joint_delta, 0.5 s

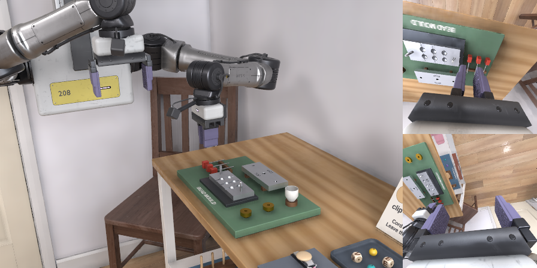R joints 100 2 -72 59 -90 111 -121, 591 24 324, 0 0 -100, 0 -100 0, 94. L joints 73 54 -69 116 84 -100 -29, 467 257 124, 1 0 -100, -100 -2 -1, 18. Torso joints 324. Camera 1488 -138 527, -89 33 -33, 36 93 -5

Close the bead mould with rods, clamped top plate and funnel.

L477502491500478521496500
